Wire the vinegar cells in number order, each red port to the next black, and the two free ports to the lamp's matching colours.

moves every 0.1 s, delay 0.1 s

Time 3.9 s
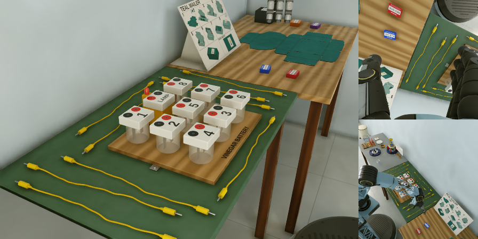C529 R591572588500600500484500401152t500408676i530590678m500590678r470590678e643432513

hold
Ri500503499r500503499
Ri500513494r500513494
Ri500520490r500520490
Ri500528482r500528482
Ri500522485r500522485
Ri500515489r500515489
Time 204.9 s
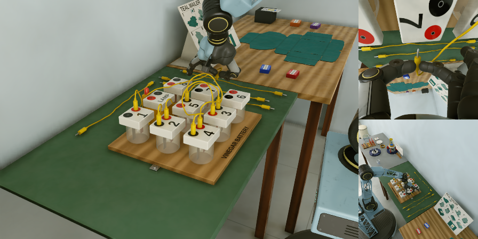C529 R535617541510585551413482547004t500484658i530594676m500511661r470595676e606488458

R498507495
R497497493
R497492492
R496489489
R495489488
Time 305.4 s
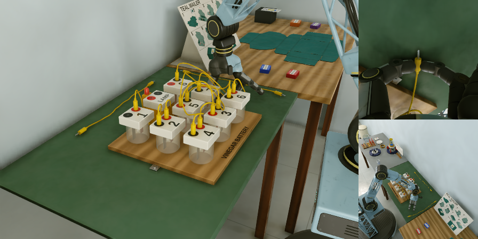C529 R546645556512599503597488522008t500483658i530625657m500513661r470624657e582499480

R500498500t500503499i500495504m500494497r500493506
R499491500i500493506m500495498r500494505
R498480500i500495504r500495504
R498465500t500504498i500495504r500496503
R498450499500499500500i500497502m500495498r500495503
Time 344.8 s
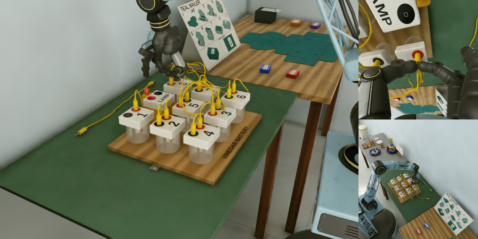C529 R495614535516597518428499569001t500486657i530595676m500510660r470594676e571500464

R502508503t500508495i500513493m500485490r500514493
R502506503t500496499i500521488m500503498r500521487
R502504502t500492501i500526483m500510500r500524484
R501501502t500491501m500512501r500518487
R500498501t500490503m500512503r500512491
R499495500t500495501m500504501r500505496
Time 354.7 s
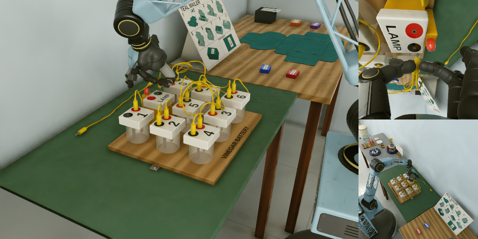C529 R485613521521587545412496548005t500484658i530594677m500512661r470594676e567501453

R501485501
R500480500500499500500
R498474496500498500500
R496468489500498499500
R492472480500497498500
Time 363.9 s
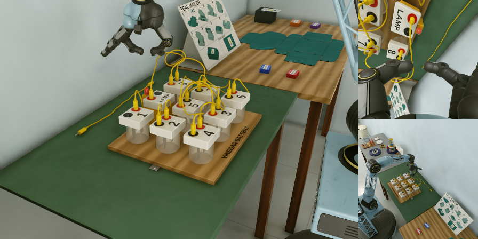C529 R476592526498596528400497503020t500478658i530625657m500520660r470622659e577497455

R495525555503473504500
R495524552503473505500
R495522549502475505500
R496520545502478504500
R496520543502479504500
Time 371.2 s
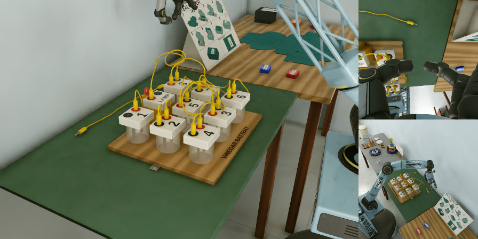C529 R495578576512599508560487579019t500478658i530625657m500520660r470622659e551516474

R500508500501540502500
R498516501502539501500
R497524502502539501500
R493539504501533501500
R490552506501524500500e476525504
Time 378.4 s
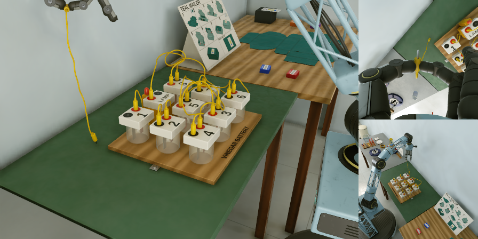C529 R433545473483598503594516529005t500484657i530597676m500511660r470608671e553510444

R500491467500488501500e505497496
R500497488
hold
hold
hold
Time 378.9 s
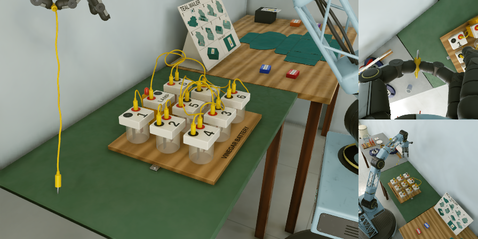C529 R432542461481598501589517542005t500484657i530597676m500511660r470608671e554510443

hold
hold
R501500501
hold
hold
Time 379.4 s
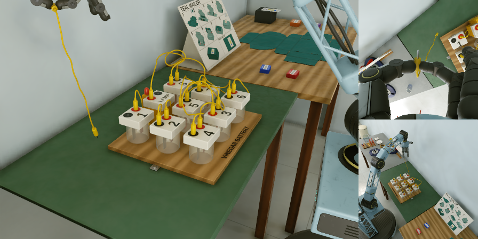C529 R432542461481598501589517542005t500484657i530597676m500511660r470608671e554509443

hold
hold
hold
hold
hold
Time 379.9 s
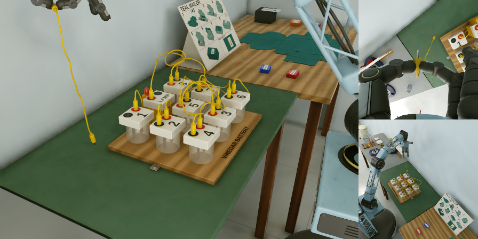C529 R432542462481598501589517542005t500484657i530597676m500511660r470608671e554509443

hold
hold
R504496478501490500500e506496498
R509492456503479499500e510493497
R513489443504473499500e511491496
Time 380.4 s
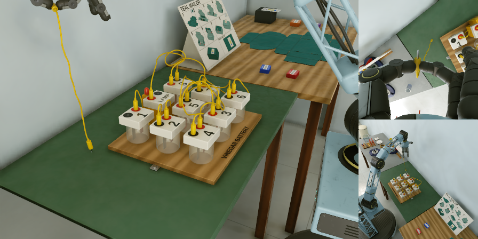C529 R433541456481598500585516550005t500484657i530597676m500511660r470608671e556508443

R513490445503473498500e509493495
R513491446503473498500e507495494
R514492447503474499500e506496495
R516502455502477497500e507496495
R516513466502481496500e506496497
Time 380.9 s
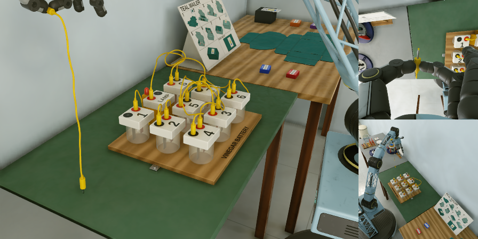C529 R440537430484599499556510582005t500484657i530597676m500511660r470608671e560505440

R514523482501488494500e506496500
R513528496501495494500e505497502
R511531504500499494500e505497500
R512531506500500494500
R516529508501501494500
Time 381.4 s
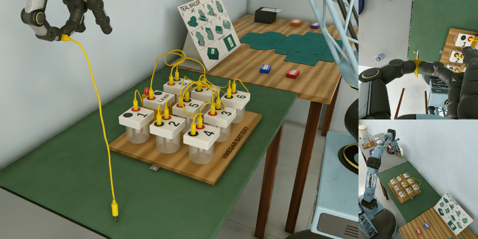C529 R447549422493600499539503592005t500484657i530597676m500511660r470608671e564503440

R522526511501501495500
R529522512500501498500
R533519514500502499500
R536517515500502499500
R536517515500502499500
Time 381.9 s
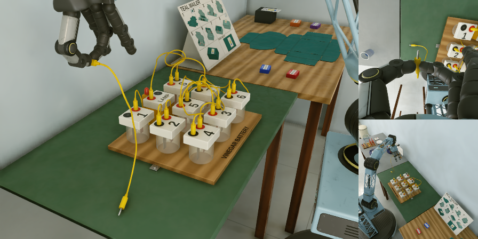C529 R461563428500600500542500591005t500484657i530597676m500511660r470608671e578496442

R538518514500502498500
R540518511500502496500
R542520508500502493500
R544521507499502491500
R545521505499501490500
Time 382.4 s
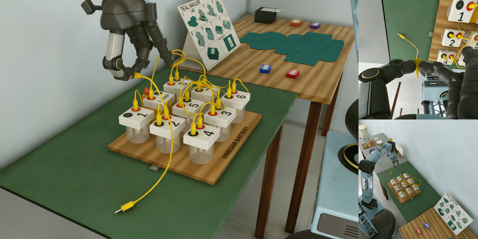C529 R480572434505600499544498590005t500484657i530597676m500511660r470608671e591491444

R545522504499501490500
R545522504499502489500
R546522504499502489500
R547522505499502488500
R547523507498502487500
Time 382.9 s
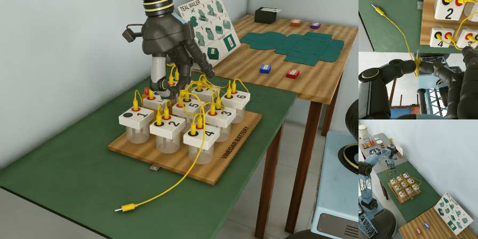C529 R507585436524597497547491588005t500484657i530597676m500511660r470608671e603488444

R546527512497502484500
R544532516496502482500
R532543513497502485500t500508495i500499500m500487494
R519552509498502489500
R508547504499501493500
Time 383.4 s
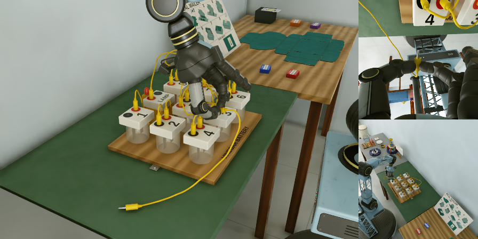C529 R527600442546589491547485587005t500484657i530597676m500511660r470608671e600489446

R502535502i500498501
R500518500
R500506500500500500500
hold
hold
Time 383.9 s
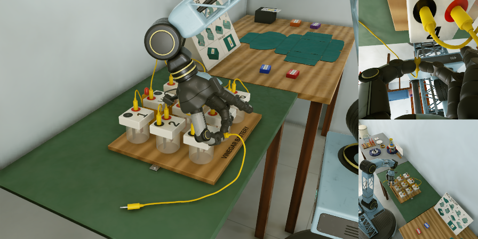C529 R529615443552585489547483587004t500484658i530595677m500511661r470608671e590492447

hold
hold
R499500499
R499499499
hold
hold
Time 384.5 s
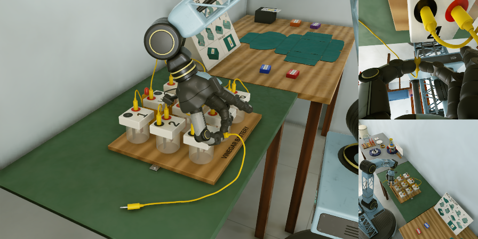C529 R529615443551585490547483587004t500484658i530594677m500511661r470608671e590492447

hold
R499509501
R498516501
R496515502t500509496m500486492
R495507503
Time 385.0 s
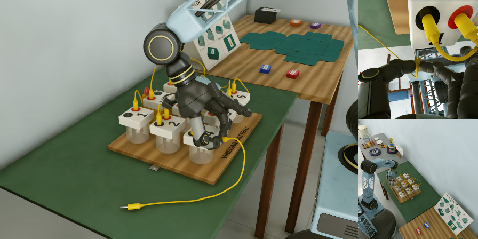C529 R528620443552585489547482587004t500484658i530594677m500511661r470608671e586493447

R493498503
R492492503
R491489504
R490490504m500484491
R491492504
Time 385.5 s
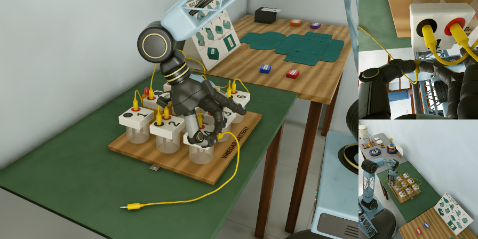C529 R524617445551585489547483587005t500483659i530594677m500511661r470608671e585493447

R490494504
R491496505
R491497505
R495496503
R499493500
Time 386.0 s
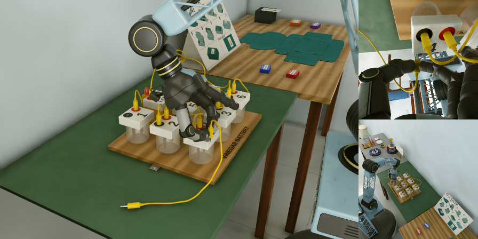C529 R520614447551585489547483587005t500483659i530594677m500511661r470608671e582494448

R502489499
R501487498
R497485491500499500500
R491483482499498500500
R481478475499496500500
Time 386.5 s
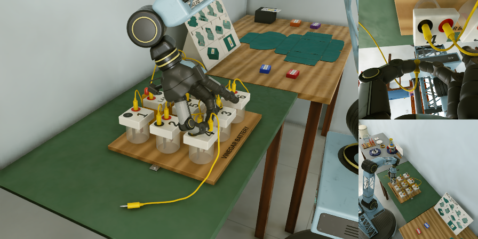C529 R519607443551585490546483587005t500483659i530594677m500511661r470608671e585493447

R472475475498495501500
R462478483498494501500
R455483496497493501500
R451489507497493501500
R451492515497493501500
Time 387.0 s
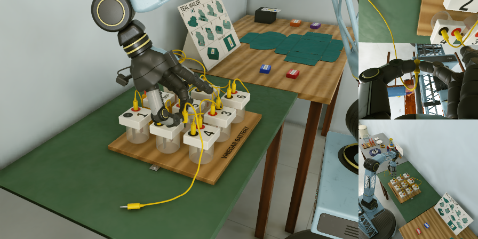C529 R501597436551586492537486592005t500483659i530594677m500511661r470608671e577496445

R454494522497492501500
R456497527497492501500
R460499533497492501500
R463501537496491501500
R465502540496491501500
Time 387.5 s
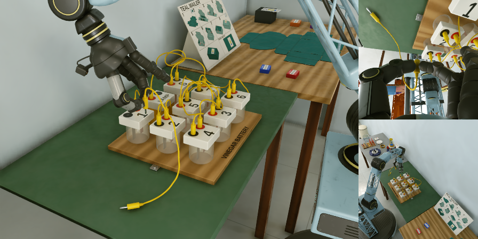C529 R477595451550586495522493597005t500483659i530594677m500511661r470608671e554509451

R467503542497491501500
R470505542497491501500
R475509543497492500500
R485518543498493500500
R496527540498494501500
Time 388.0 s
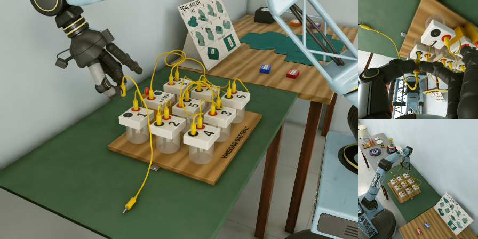C529 R462599473551586497507499600005t500483659i530594677m500511661r470608671e541522459

R503530527499496501500e497505515
R503527514e498504510
R501518504500499500500
hold
hold
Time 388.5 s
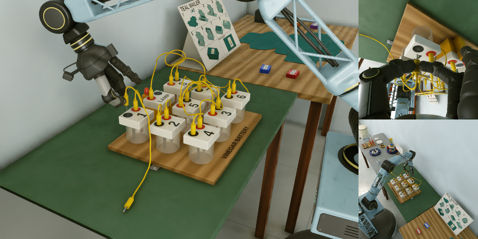C529 R463610480551586498503501600005t500483659i530594677m500511661r470608671e539524464

hold
hold
R500504500
R501509500500500499500
R501511501500500498500
R501509501
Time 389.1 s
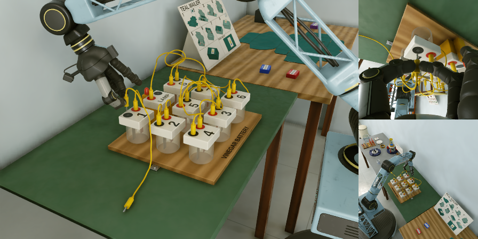C529 R463612481551586498503500600005t500483659i530594677m500511661r470608671e538525464

R500508500
R500507500
R500505500
hold
hold
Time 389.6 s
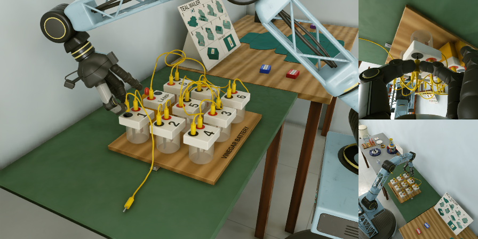C529 R463615481552586498503500600005t500483659i530594677m500511661r470608671e538526464

Rt500515491i500503498m500477485r500502499
Rt500521486m500469476
R501503500t500522485i500502499m500468475r500501499
R502506500i500499500
R502508500r500501499
R501509500i500498501
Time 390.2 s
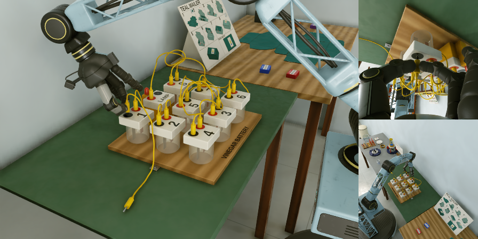C529 R464616481552586498503500600005t500483659i530596676m500511661r470605672e538526464

hold
R501505500
hold
hold
R501503500t500512493m500482489r500502499
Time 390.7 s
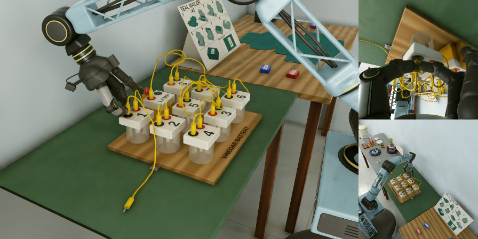C529 R464617481552586498503500600005t500483659i530595676m500511661r470604673e538526464

Rt500501500m500499500r500501500
R501502500t500499500m500501500
R501501500
R501498500501500504500t500498500m500501500r500499501
R502494500501500508500t500498500i500502499m500502500r500500501
R504489500500500513500t500494500i500506497m500506500r500503498
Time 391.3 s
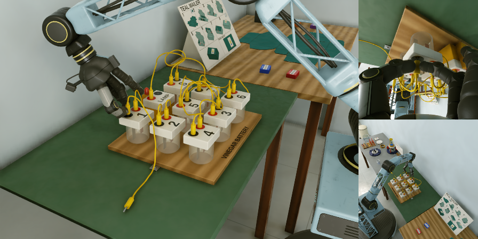C529 R464617481549587499503500600007t500482659i530595676m500512661r470604673e541522464

R504488500500500516500t500493499i500516491m500507499r500511492
R504487500501500517500t500496499i500520488r500516488
R503489500501500515500t500500499i500519488m500503499r500515489
R502494500i500515489m500501500r500511492
R501498500500500503500t500502500i500510492
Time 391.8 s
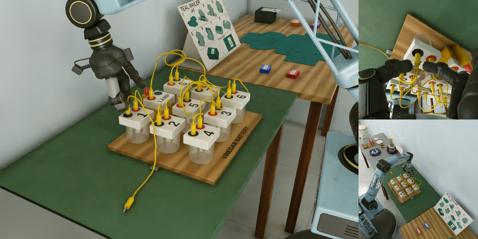C529 R465612481525597500503500600019t500477658i530616664m500519660r470615666e556509462

Rr500505496
Rt500501500r500505495
Rt500502500i500502499m500498500r500506494
Rt500505500m500495500
R501500501m500495500
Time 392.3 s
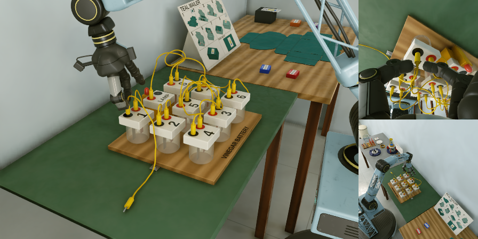C529 R465612480524597500503500600017t500479658i530624657m500519660r470619662e557509462

Rt500504500m500495500
Rt500504500m500495500
Rt500504500m500495500
Rt500504500m500494500
Rt500500499m500499499
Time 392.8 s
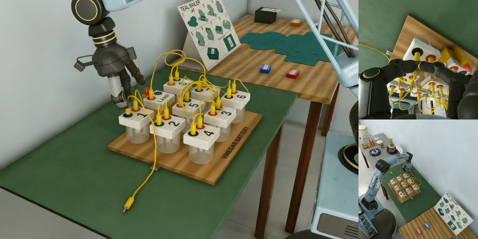C529 R465612481524597500503500600003t500485658i530625657m500511661r470619662e557509462

Rt500503498i500498502m500494497r500504496
R500503500t500504497i500496503m500493496r500503498
R500506500r500502499
R501508500i500497503r500501499
R501511500t500505498i500495504m500492496
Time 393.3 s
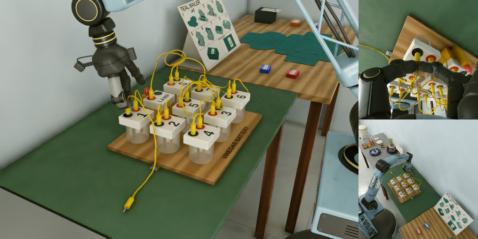C529 R465613481524597500503500600001t500486657i530621660m500510659r470620661e557509462

R501513500i500494505m500491496r500499501
R501515500t500506498i500496503
Ri500496502m500490496r500501499
hold
Rt500507498i500497502m500488495
Rm500487495r500498501
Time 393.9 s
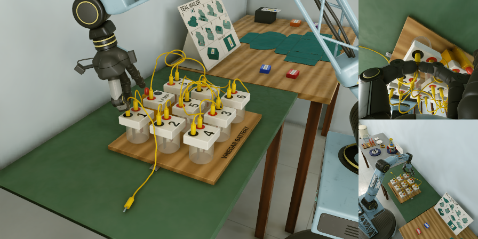C529 R465614480524597500503500600001t500486656i530613665m500510658r470618663e556509462

Rr500497502
R502508501t500504499i500502499m500492497r500499500
R502506501t500497501i500508494m500502500r500506496
R502505500t500493502i500511491m500509502r500509493
R502503500t500492502i500510492m500511502
R501500500t500491503i500506495m500512503
R500498501m500505501r500501499
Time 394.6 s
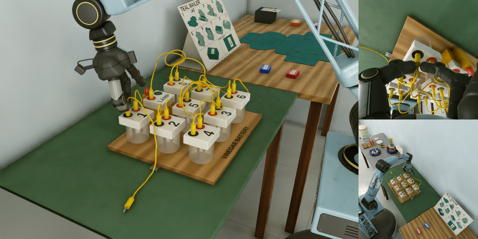C529 R466615480524597500503500600011t500482656i530622659m500516659r470624658e556509462

R500494500t500498501m500501500
R499492500
R497484497t500501500m500499500
R494476491r500502498
R495472478500499500500
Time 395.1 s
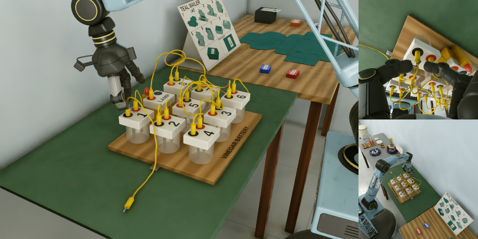C529 R465609480524597500503500600020t500477658i530625657m500521660r470623659e557508461

R498475465500495501500
R504489451501484503500r500503497
R508502442502473505500
R511510437502467507500
R512512438501466507500
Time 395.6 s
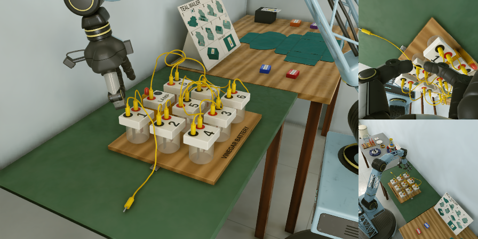C529 R465603460520598506481498598020t500478658i530625657m500520660r470623659e563504454

R513512438500466507500
R512514438499465507500
R513519441497465508500e519490493
R512526446496465508500e514493497
R510539459496468506500
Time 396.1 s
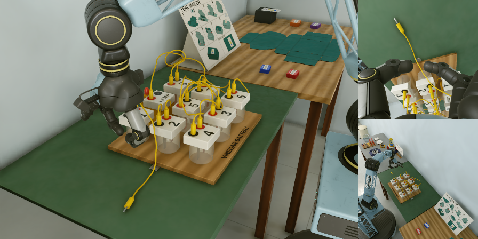C529 R472612425498599512423491563020t500478658i530625657m500520660r470623659e576497445

R507548471496472505500
R503545486496480504500
R501534496497488502500
R500519501498495501500
hold
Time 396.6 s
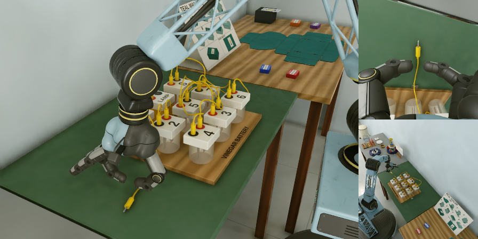C529 R474632414489599504405488529020t500478658i530625657m500520660r470623659e571499446

hold
hold
hold
hold
R499509501
R497518501
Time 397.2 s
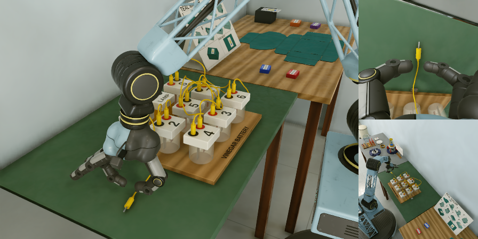C529 R474633415488599503405488529020t500478658i530625657m500520660r470623659e571499446

R496525501
R497525501
R498522501
R498516501
R499508501
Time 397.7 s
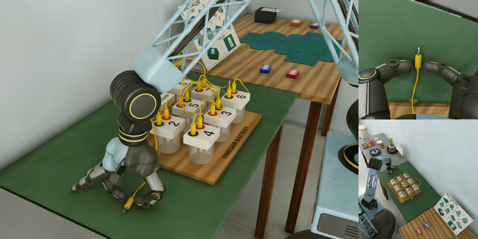C529 R472645415489599504405488530020t500478658i530625657m500520660r470623659e563503446

hold
hold
Rt500502501m500497500r500502498
Rt500504501m500495500
Rm500495500
Rt500503501m500495500
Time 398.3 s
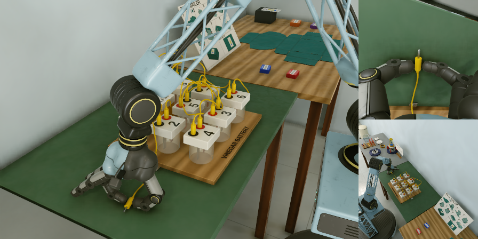C529 R472645415489599503405488530012t500481657i530625657m500517660r470622660e563503446

Rt500503501m500495500
Rt500503501m500495500
Rt500498501m500499500
Rt500501499i500497502m500495497r500502498
Rt500504497i500493506m500490494r500498502
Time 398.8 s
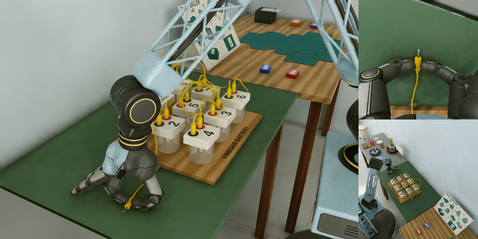C529 R472645415489599503405488530008t500483658i530625657m500514661r470621660e563503446

R500501500t500506496i500493506m500487492r500494505
R500499500i500492506m500489494r500492506
R500497500t500507497i500492506r500491506
R500490500t500505498i500492506m500492496r500494504
R502480500i500492505r500494504
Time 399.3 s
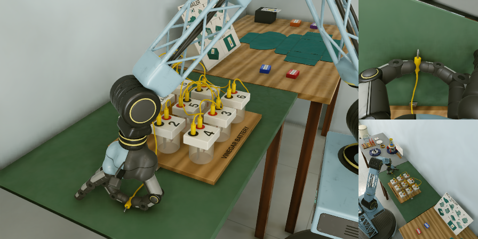C529 R472644415489599504405488530005t500483657i530613666m500512659r470611668e564503446

R502465500500497499500i500492505r500493504
R502450501500493498500t500506498i500493504m500491496r500495503
R501440501499490497500t500506497i500493504m500490495r500496502
R501436501499489496500t500507497i500494503m500489495r500496502
R501436502499488495500i500495503m500488494r500495503
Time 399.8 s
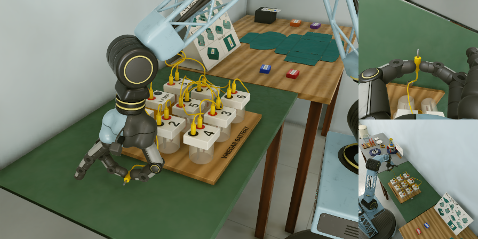C529 R473618415491600501402491517005t500484657i530602673m500512660r470604672e576497448

R500436502500488495500t500508496i500496502m500487493r500494503
R500435503500488496500i500496502r500495503
R500436504500488496500
R498439512500487496500i500497501r500496501
R494443524500487497500e502500510
